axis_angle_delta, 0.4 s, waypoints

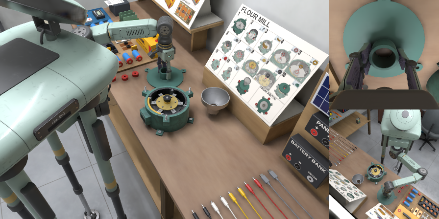R 669 -35 834, 0 0 -100, -50 -87 0, 55. Base. Camera -224 -598 1651, 59 38 -71, 53 -85 0

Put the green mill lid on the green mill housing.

position: -1.6 -0.8 6.6; rotation: 0.03 -0.91 0.42 0.2; gripper: 4.5
